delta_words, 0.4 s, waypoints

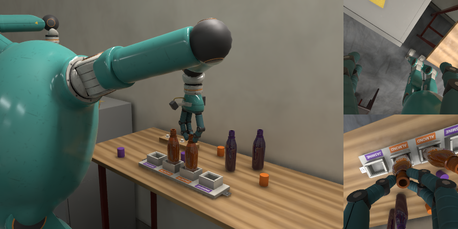R 68 343 989, 0 100 1, -53 0 85, 15, tips 0 -15 146, 12 17 146, -12 16 147. L -536 205 1443, -1 100 -1, 97 0 -25, 126, tips 0 75 145, 12 -74 147, -12 -74 147. Base. Camera 501, 0 26 97, 100 0 0

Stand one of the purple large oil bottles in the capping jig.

R up 1 open 7t500496500i500501500m500503500 B500500500
